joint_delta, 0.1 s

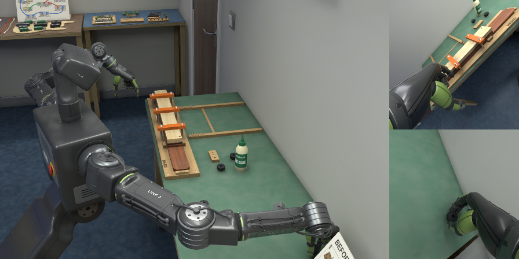R joints 77 71 -73 50 113 -67 -55, 512 -582 29, 0 -1 -100, 89 45 0, 23, tips 16 28 124, 24 66 125, 6 66 125, -10 40 61, -21 39 55. L joints 134 98 -109 107 105 -80 -21, 371 437 152, 1 0 -100, -84 55 0, 49, tips 15 -3 125, 15 -90 126, 6 -44 74, -10 -40 66, -21 -39 60. Torso joints 336. Base. Camera -236 -1178 916, 44 75 -48, 86 -51 0

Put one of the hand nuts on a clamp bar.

R531499508498477469516485t502526491i498487496m500486495r500500497l500500498 L500500500500500500500499t500500500i500500500m500500499r500500500l500500500 B500500500
